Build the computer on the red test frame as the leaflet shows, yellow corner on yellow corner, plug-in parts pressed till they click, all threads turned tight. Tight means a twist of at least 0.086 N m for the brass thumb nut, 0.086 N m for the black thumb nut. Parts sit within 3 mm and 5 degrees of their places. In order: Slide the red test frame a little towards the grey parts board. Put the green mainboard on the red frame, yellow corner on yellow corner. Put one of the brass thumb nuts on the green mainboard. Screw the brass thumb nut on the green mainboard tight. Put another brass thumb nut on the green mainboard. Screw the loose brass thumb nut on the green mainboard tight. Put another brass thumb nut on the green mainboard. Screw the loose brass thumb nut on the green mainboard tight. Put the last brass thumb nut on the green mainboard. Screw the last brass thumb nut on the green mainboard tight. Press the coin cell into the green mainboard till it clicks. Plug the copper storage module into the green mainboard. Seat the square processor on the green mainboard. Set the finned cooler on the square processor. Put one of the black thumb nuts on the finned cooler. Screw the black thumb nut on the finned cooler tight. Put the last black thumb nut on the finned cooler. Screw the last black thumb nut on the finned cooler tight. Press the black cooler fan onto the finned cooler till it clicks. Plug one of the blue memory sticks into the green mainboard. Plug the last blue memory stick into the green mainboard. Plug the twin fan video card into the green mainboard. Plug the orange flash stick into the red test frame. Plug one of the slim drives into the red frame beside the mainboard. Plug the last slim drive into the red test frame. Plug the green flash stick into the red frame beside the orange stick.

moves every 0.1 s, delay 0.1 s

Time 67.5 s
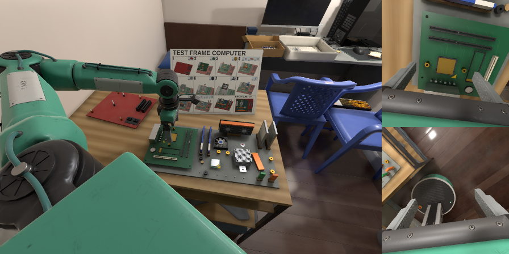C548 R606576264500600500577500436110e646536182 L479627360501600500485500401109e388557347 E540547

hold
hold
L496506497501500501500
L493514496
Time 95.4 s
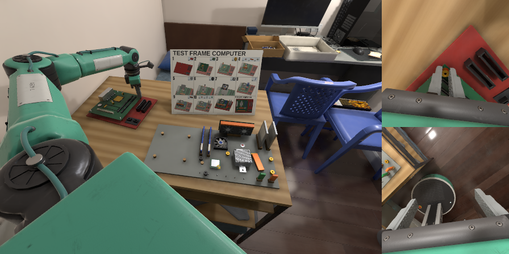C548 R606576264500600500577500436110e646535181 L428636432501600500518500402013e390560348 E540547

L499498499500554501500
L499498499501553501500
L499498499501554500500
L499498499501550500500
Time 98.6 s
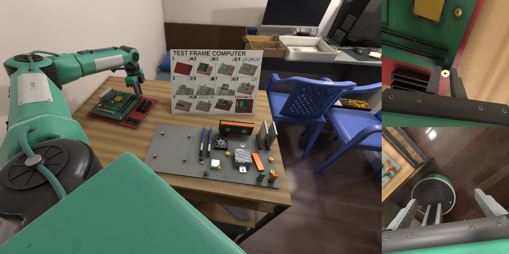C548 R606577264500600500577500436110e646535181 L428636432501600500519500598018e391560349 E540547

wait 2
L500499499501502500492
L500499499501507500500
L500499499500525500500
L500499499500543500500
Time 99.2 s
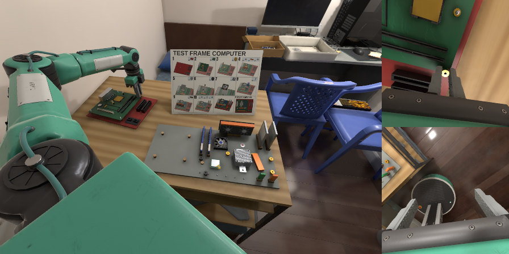C548 R606577264500600500577500436110e646535181 L428636432501600500523499597014e390560348 E540547

L500499499500552500496
L500499499500553500500e502499502
L500499499500554500500
L500499499500554500500
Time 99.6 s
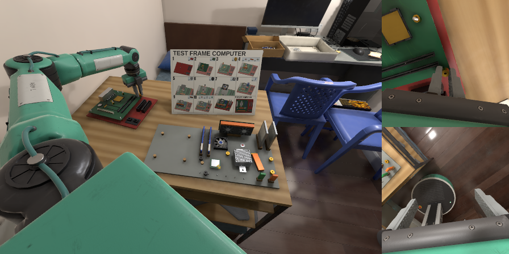C548 R606577264500600500577500436110e646535181 L428636432501600500579499561013e390560349 E540547

L500499499500553500500
L500499499500553500500
L500499499501554500500
Re499500501 L500499499501554500500e501497501
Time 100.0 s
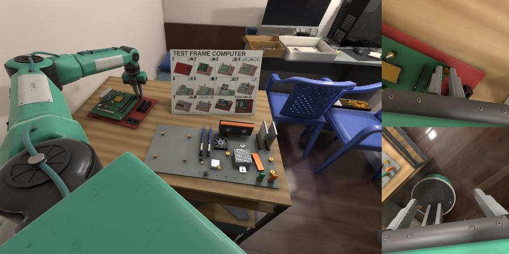C548 R606577264500600500577500436110e646535181 L428636432501600500599499488013e391561349 E540547

L500499499500554500500
L500499499500554500500
L500499499500554500500
L500499499501554500500
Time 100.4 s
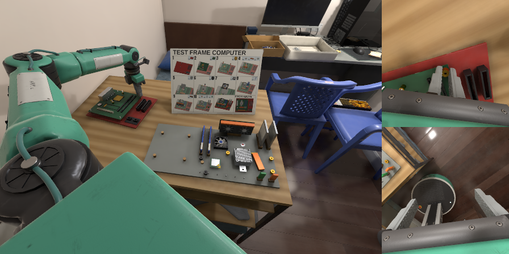C548 R606576264500600500577500436110e646534181 L428635432501600500562499421013e391559349 E540547

L500499499501553500500
L500499499501553500500
L500499499501554500500e501498502
L500499499501554500500
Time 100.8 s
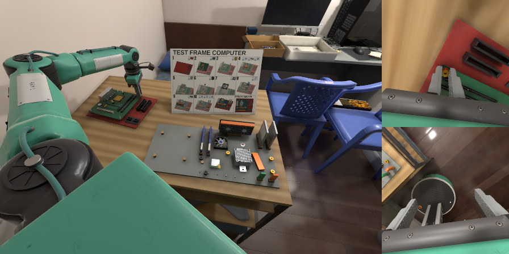C548 R606576264500600500577500436110e646534181 L428635432501600500489500401013e390560349 E540547

L500499499500554500500
L499499499500550500500
L500499499501532500500
L500498499501512500500
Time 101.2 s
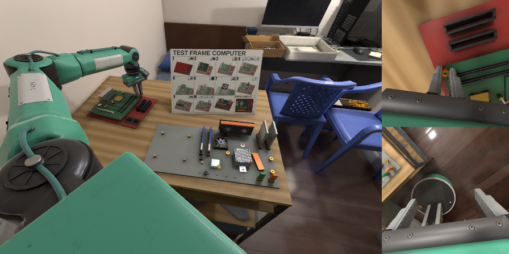C548 R606576264500600500577500436110e646535181 L428636432501600499423501436013e391560349 E540547

hold
hold
L500498499500498500510
L500498499500492500505
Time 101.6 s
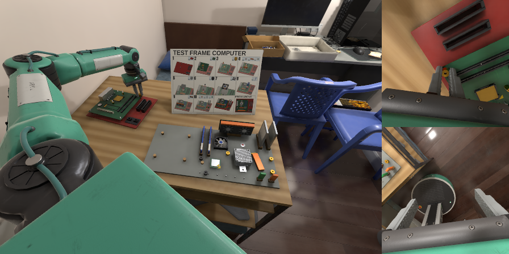C548 R606576264500600500577500436110e646535181 L428636432501600500417501444013e390560348 E540547

L500499499500473500500
L500499499500453500500
L500498499500443500500e502498502
Re501504502 L500498498500441500500
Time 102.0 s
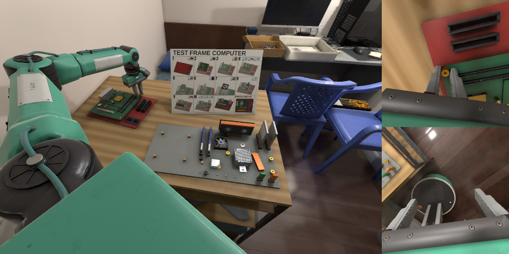C548 R606576264500600500577500436110e646535181 L428636432501600500442501418018e390560348 E540547

L500498498500440500500e501498503
L500499499500440500500
L501498500500440500500
L500499499499440500500
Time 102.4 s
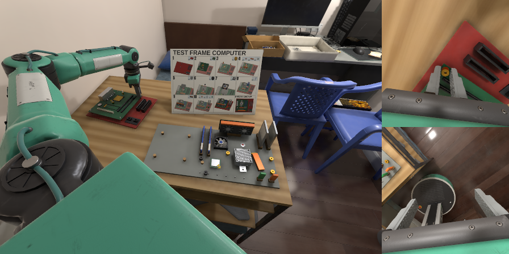C548 R606576264500600500577500436110e646535181 L428635432501600500524500403018e390559348 E540547

L500499498499441500500
L500498498500441500500
L500498498500440500500e501498502
L500499499500440500500
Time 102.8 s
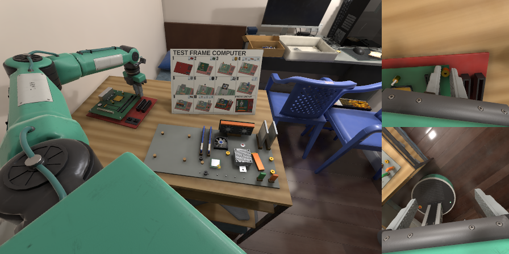C548 R606576264500600500577500436110e646535181 L428636432501600500590499456018e390560348 E540547

L500499499500440500500
L500499499500440500500
L500498499500440500500
L500498498500441500500
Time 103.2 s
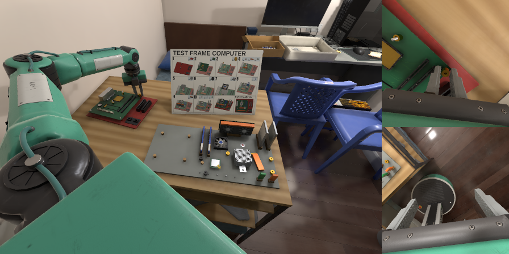C548 R606576264500600500577500436110e646535181 L428636432501600500592499540018e390560348 E540547

Re500500500 L500498498500440500500e502497502
L500498499500444500500
L500498499500464500500
L500499498500486500500
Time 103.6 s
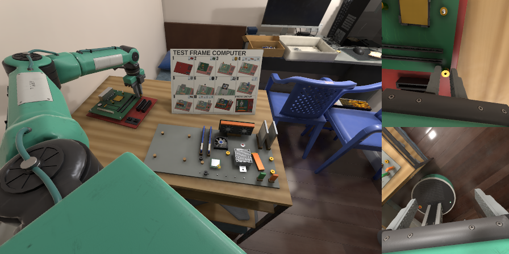C548 R606576264500600500577500436110e646535181 L428635432501600500524500597018e391559349 E540547

hold
hold
L500498499500502500492
L500499499500507500500
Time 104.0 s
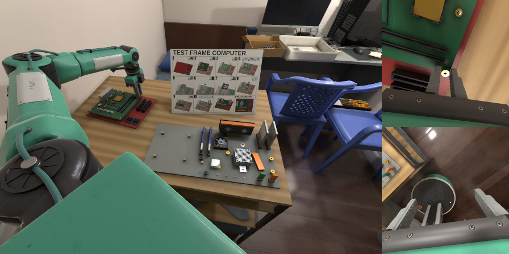C548 R606576264500600500577500436110e646535181 L428636432501600500519500598018e390559349 E540547

L500499499500525500500
L500499499501543500500
L500499499501552500500
L500499499500554500496
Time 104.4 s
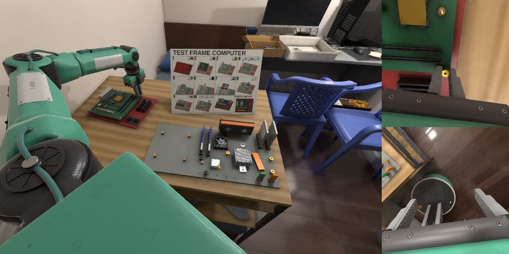C548 R606576264500600500577500436110e646535181 L428636432501600500550499586013e390559349 E540547

L500499499500554500500
L500499499500554500500e502498503
L500499498500553500500
L500499498500553500500
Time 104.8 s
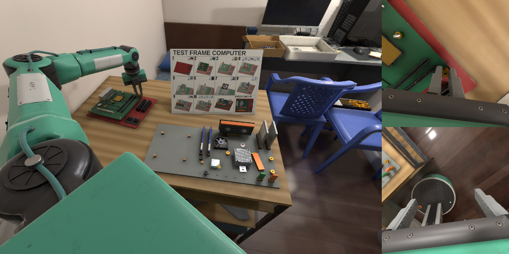C548 R606576264500600500577500436110e646535181 L428636432501600500599499516013e391559349 E540547

L500499498500554500500
L500499498500554500500
L500499498501554500500
L500499498501553500500
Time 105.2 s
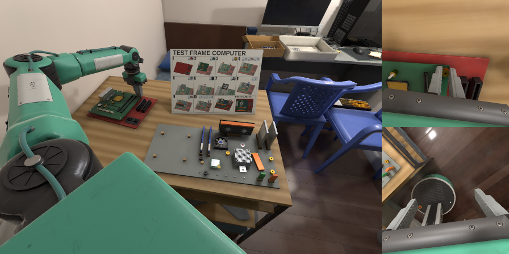C548 R606576264500600500577500436110e646535181 L428636432501600500587499451013e390560349 E540547

L500499499500553500500e502498503
L500499499500554501500
L499499499500554501500
L499499499501554500500
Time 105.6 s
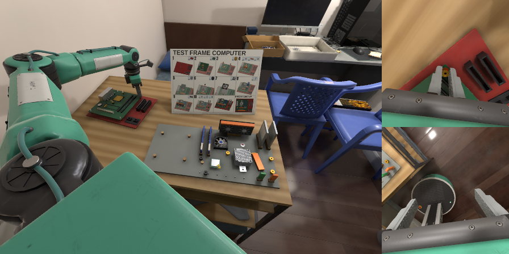C548 R606576264500600500577500436110e646535181 L428636432501600500528500404013e391559349 E540547

L499499499501554500500
L499499499501554500500
L499499499500554500500e502498503
L499499499500550500500
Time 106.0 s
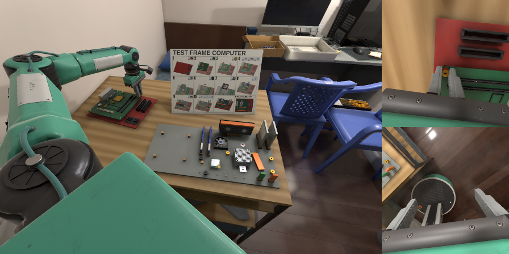C548 R606576264500600500577500436110e646535181 L428636432501600500444501417013e390560349 E540547

L499499499501532500500
L499499499501512500500
hold
hold
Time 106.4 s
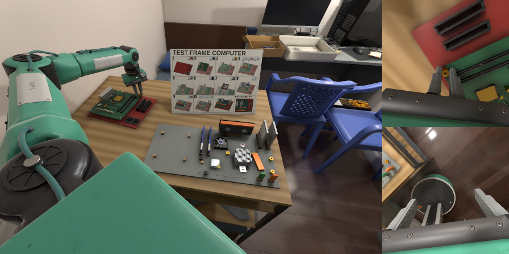C548 R606576264500600500577500436110e646535181 L428636432501600500417501445013e390560348 E540547

L500499499500498500510
L500499499500492500505
L500499499500473500500
L501498499500453500500
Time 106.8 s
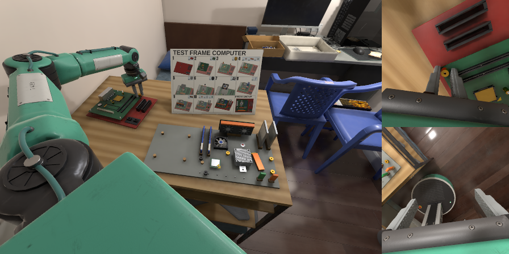C548 R606576264500600500577500436110e646535181 L428636432501600500422501437018e390560348 E540547

L501497499500442501500
L500498499500440501500
L500499499500440500500e502498503
L500499499500440500500
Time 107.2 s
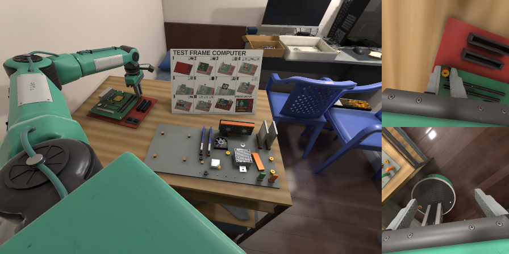C548 R606576264500600500577500436110e646535181 L428636432501600500492500400018e390560348 E540547

L501498499500440500500
L500498499500441500500
L500498499500441500500
L499499499500440500500
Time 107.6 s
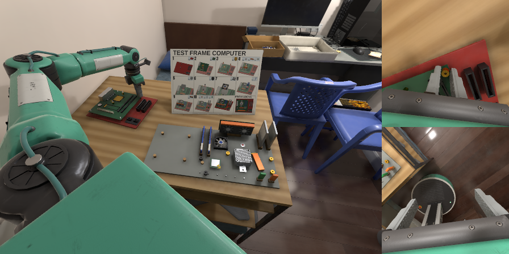C548 R606576264500600500577500436110e646535181 L428636432501600500571499429018e391560349 E540547

L500498499500440500500e502498502
L500498498500440500500
L500498498500441500500
L499499498500441500500
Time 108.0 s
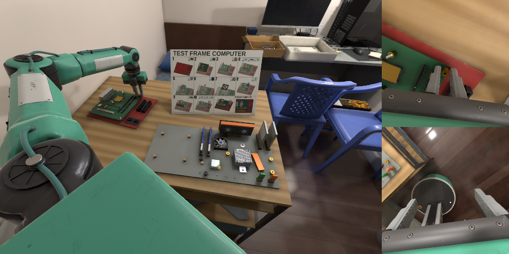C548 R606577264500600500577500436110e646535181 L428636432501600500600499508018e391560349 E540547

L500498499500440500500
L500499499500440500500e502498502
L500499499500440500500
L500498499500444500500
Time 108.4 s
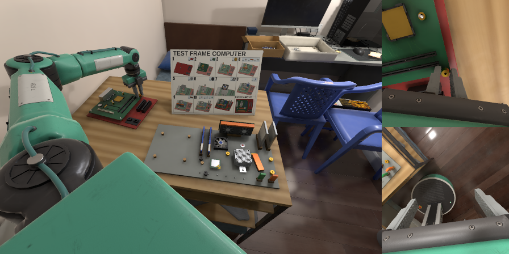C548 R606577264500600500577500436110e646535181 L428637432501600500558500581018e391560349 E540547

L500499498500464500500
hold
hold
L500498499
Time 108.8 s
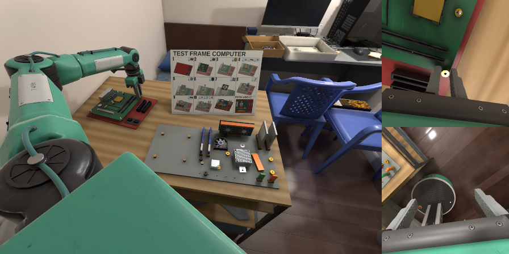C548 R606577264500600500577500436110e646535181 L428637432501600500519500598018e391560349 E540547

L500498499501500500492
L500498499501502500500
L500498498500507500500
L500498499500524500500
L500498499500542500500
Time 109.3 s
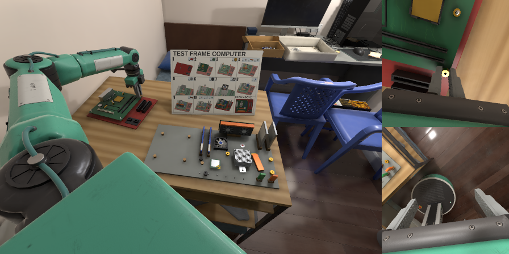C548 R606577264500600500577500436110e646535181 L428637432501600500524500597013e390560348 E540547

L500498499500552500496
L500498499500554500500e502498503
L500498499500554500500
L500498499500554500500
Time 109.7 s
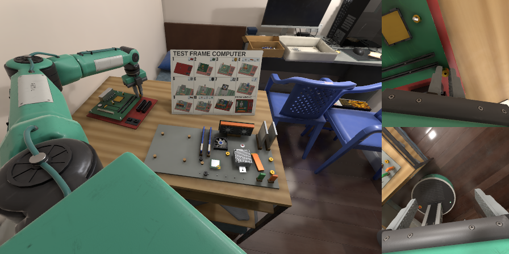C548 R606577264500600500577500436110e646535181 L428637432501600500579499561013e391560348 E540547

L500498498501554500500
L500498498501554500500
L500498498500553500500
L500498498500554500500
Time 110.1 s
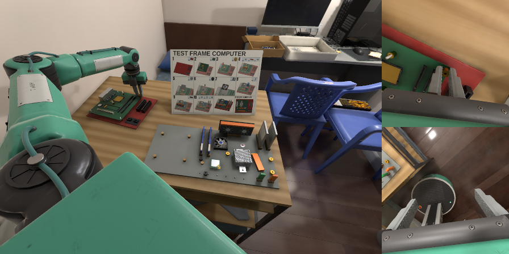C548 R606577264500600500577500436110e646535181 L428637432501600501599499487013e390560348 E540547

Re500501501 L500498498500554500500e503498503
L500498498500553500500
L500498498500553501500
L500498498501554501500
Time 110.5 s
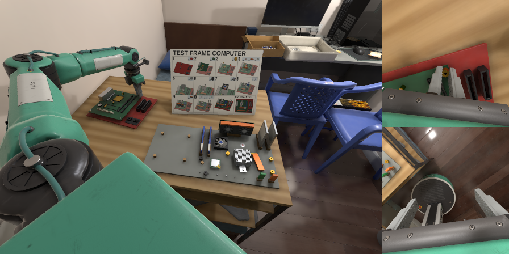C548 R606576264500600500577500436110e646535181 L428636432502600500562499422013e390560348 E540547

L500498499501554500500
L499498499500554500500
L499498499500554500500
L499498499501552500500e501498502
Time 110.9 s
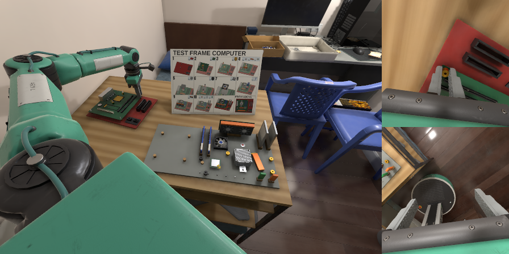C548 R606576264500600500577500436110e646535181 L429636432501600500489500401013e390560349 E540547

L500499499500491500500
hold
hold
hold
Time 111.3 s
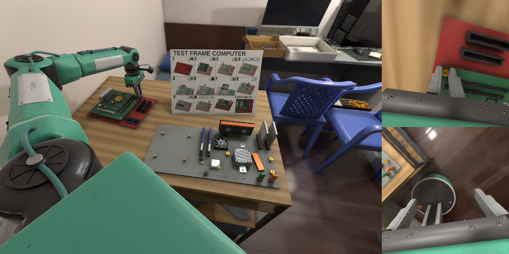C548 R606577264500600500577500436110e646535181 L428636432501600500478500403013e391560349 E540547

hold
L501498499500506500490
L501498499500513500500
L501498499500516500500
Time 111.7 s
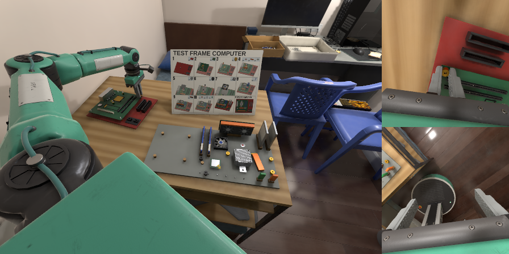C548 R606576264500600500577500436110e646535181 L428636432501600499473500404013e391560349 E540547

L500498499501515500500
L500498499501514500500
L500498499500514500500
L501498499500515500500
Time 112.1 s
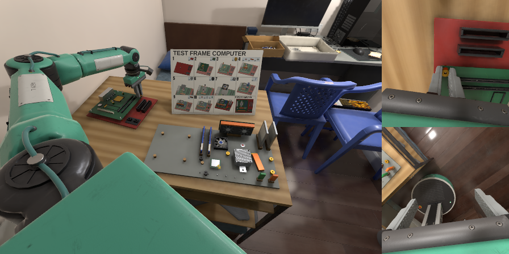C548 R606576264500600500577500436110e646535181 L428636432501600500456500410013e391560349 E540547

L501498499500514499500
L501498499500509499500
hold
hold
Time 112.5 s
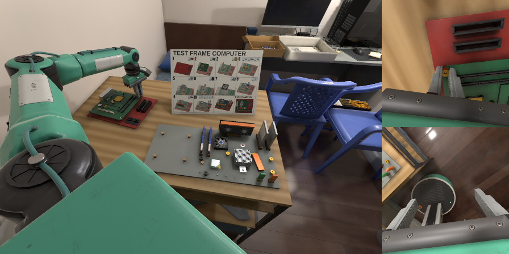C548 R606576264500600500577500436110e646535181 L428636432501600499441500419013e391561349 E540547

L500498499501501500510
L500498499501501500508
hold
L500499498500500500500
